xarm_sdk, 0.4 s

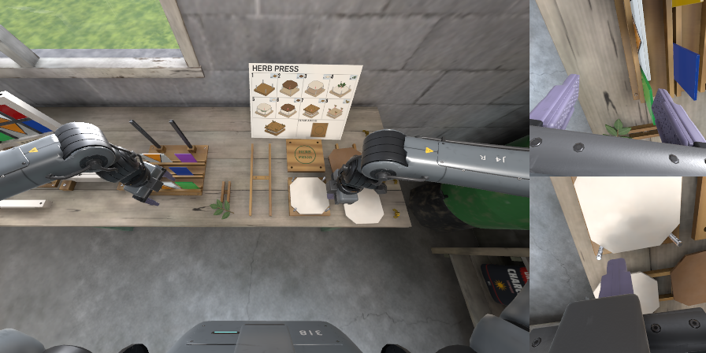R 382 -227 132, 0 0 -100, 100 0 0, 0. L 402 360 134, 0 1 -100, 92 -39 0, 87. Base. Head 0 69. Camera 217 2 729, 37 0 -93, 0 -100 0
right.set_servo_cartesian([381.6, -226.9, 131.6, -180.0, 0.0, 90.1])
right.set_gripper_position(0)
left.set_servo_cartesian([402.0, 359.8, 133.9, 180.0, -0.5, 66.8])
left.set_gripper_position(786)
base.move(0.0, 0.0, 0.0)
head.move(0.0, 68.6)

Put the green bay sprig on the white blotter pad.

right.set_servo_cartesian([379.7, -231.4, 131.8, -179.9, 0.1, 90.0])
left.set_servo_cartesian([400.2, 355.4, 132.1, 180.0, -0.3, 66.8])
base.move(-29.0, -70.0, 0.0)
head.move(-0.2, 68.5)
